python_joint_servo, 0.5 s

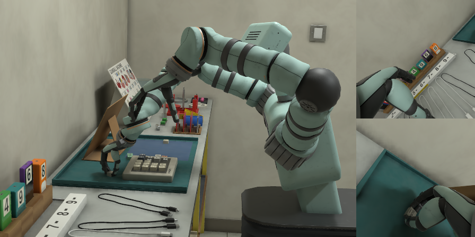R joints 128 39 -126 90 -120 67 -84, 636 -128 24, 0 0 -100, 86 -51 0, 18, tips 13 23 104, 18 54 105, 3 53 105. L joints 52 130 -9 115 141 -81 54, 439 350 316, 0 0 -100, -100 0 0, 81, tips 13 10 103, 18 -89 104, 3 -90 105. Torso joints 136. Base. Camera 278 1694 616, 8 -97 -22, -100 -9 3
right.servo_j([2.238, 0.673, -2.206, 1.575, -2.093, 1.171, -1.466])
right.gripper.move(0.018)
right.move_thumb(0.013, 0.023, 0.104)
right.move_index(0.018, 0.054, 0.105)
right.move_middle(0.003, 0.053, 0.105)
left.servo_j([0.914, 2.264, -0.149, 2.001, 2.453, -1.415, 0.945])
left.gripper.move(0.081)
left.move_thumb(0.013, 0.010, 0.103)
left.move_index(0.018, -0.089, 0.104)
left.move_middle(0.003, -0.090, 0.105)
torso.move(0.136)
base.move(0.000, 0.000, 0.000)

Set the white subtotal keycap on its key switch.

right.servo_j([2.336, 0.692, -2.196, 1.575, -1.997, 1.282, -1.526])
right.gripper.move(0.002)
right.move_thumb(0.013, 0.033, 0.102)
right.move_index(0.017, 0.048, 0.104)
right.move_middle(0.004, 0.050, 0.104)
left.servo_j([0.915, 2.263, -0.150, 2.001, 2.452, -1.415, 0.945])
